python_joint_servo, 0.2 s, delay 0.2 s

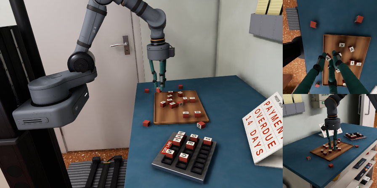R joints -45 33 20 110 -15 59 42, 497 179 74, 0 1 -100, 73 68 0, 26. Torso joints 697. Base. Camera 457 -711 424, -6 92 -39, 100 2 -9
arm.servo_j([-0.779, 0.581, 0.354, 1.916, -0.260, 1.021, 0.736])
arm.gripper.move(0.026)
torso.move(0.697)
base.move(0.000, 0.000, 0.000)

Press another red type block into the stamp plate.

arm.servo_j([-0.575, 0.608, 0.308, 1.930, -0.272, 1.060, 0.424])
arm.gripper.move(0.000)
